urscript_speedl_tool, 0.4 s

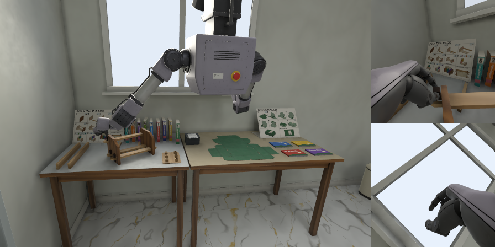R 309 -2 1639, -9 61 78, -27 -77 57, 11, tips 15 28 124, 22 65 125, 5 43 74, -11 40 66, -27 38 59. L -551 475 1311, 10 83 54, 83 24 -51, 0, tips 15 -38 124, 21 -58 125, 5 -45 63, -12 -43 56, -28 -40 51. Base. Camera 1438, 1 28 96, 100 -2 0

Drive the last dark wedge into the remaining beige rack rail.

speedl(in_tool([0.000, 0.000, 0.000, 0.00, 0.00, 0.00]), a=5) # right
rq_move(223) # right
set_thumb([0.000, 0.000, 0.000]) # right
set_index([0.000, 0.000, 0.000]) # right
set_middle([0.000, 0.000, 0.000]) # right
set_ring([0.000, 0.000, 0.000]) # right
set_little([0.000, 0.000, 0.000]) # right
speedl(in_tool([-0.004, 0.010, 0.002, -0.03, -0.01, -0.01]), a=5) # left
rq_move(255) # left
set_thumb([0.000, 0.000, 0.000]) # left
set_index([0.000, 0.000, 0.000]) # left
set_middle([0.000, 0.000, 0.000]) # left
set_ring([0.000, 0.000, 0.000]) # left
set_little([0.000, 0.000, 0.000]) # left
set_base([0.000, 0.000, 0.000])
